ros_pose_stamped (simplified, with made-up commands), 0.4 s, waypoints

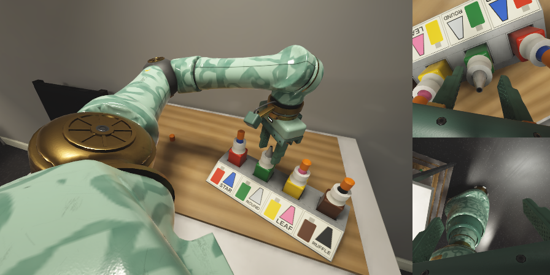R 366 -319 267, 0 1 -100, -22 -98 -1, 110. L 413 313 137, 0 1 -100, 16 99 1, 48. Base. Head 63 42. Camera 113 75 496, 33 66 -67, 89 -45 0
right_pose: {position: {x: 0.3664, y: -0.3188, z: 0.2671}, orientation: {x: -0.994, y: 0.111, z: 0.002, w: 0.003}}
right_gripper: {position: 0.1100}
left_pose: {position: {x: 0.4130, y: 0.3130, z: 0.1370}, orientation: {x: 0.080, y: 0.997, z: 0.006, w: 0.001}}
left_gripper: {position: 0.0483}
base: {forward: 0.0000, left: 0.0000, turn_left: 0.000}
head: {pan: 1.104, tilt: 0.732}

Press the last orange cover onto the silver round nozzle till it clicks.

right_pose: {position: {x: 0.3662, y: -0.3190, z: 0.2671}, orientation: {x: -0.994, y: 0.111, z: 0.001, w: 0.003}}
left_pose: {position: {x: 0.3848, y: 0.3599, z: 0.1937}, orientation: {x: 0.026, y: 1.000, z: 0.003, w: -0.002}}
